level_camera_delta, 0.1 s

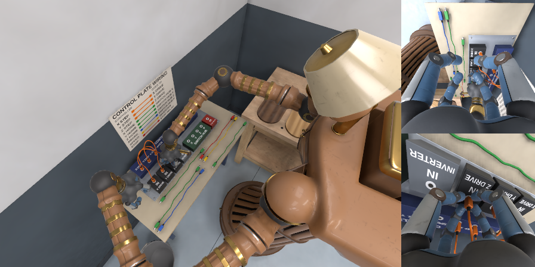R -204 1151 536, -13 99 1, -82 -11 -57, 24, tips 0 -23 178, 22 0 178, 0 21 178, -21 0 178. L -304 931 270, 12 98 17, -98 15 -16, 44, tips 0 31 179, 32 0 179, 0 -32 179, -31 0 179. Base. Camera 1221, -1 84 54, 100 1 0

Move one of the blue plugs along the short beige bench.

R500500500500500500519t500492500i510500501m500510501r490500501 L500500500500500500501t500500500i500500500m500500500r500500500 B500500500
